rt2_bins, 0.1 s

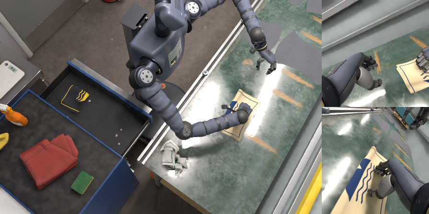R 546 33 16, 0 1 -100, 2 100 1, 57, tips 14 11 124, 21 82 125, 4 82 125, -13 83 122, -27 85 109. L 549 271 169, 10 -25 -96, -99 -4 -9, 41, tips 14 -19 124, 21 -75 125, 4 -75 125, -13 -75 122, -28 -77 109. Base. Camera 485 -710 1581, -21 32 -92, 86 52 -2

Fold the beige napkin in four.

0 128 128 127 128 128 128 103 128 128 128 128 128 128 128 128 128 128 128 128 128 128 128 128 128 128 128 128 128 146 128 128 128 128 128 128 128 128 128 128 128 128 128 128 128 128 128 128
